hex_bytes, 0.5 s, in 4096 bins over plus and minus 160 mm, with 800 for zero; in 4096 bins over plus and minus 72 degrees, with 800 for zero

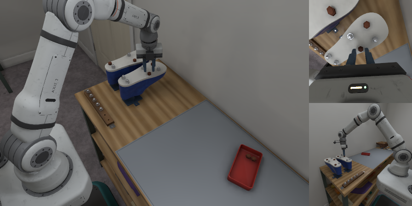R -14 637 817, 0 100 0, 99 0 10, 26. Base. Camera 810, 1 73 69, 100 -2 0

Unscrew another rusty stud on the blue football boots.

7FD8038D3800800800FF1800800800
